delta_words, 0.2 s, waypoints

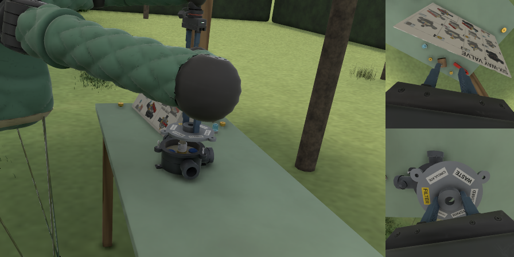R 33 427 1132, 0 100 -1, 55 0 -83, 50. L 20 253 1632, 0 100 0, -61 0 79, 43. Base. Camera 596, 3 36 93, 100 -9 0

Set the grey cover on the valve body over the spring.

R left 14 down 4 away 34 tipaway 0 close 10 L right 0 tipaway 0 B500500500
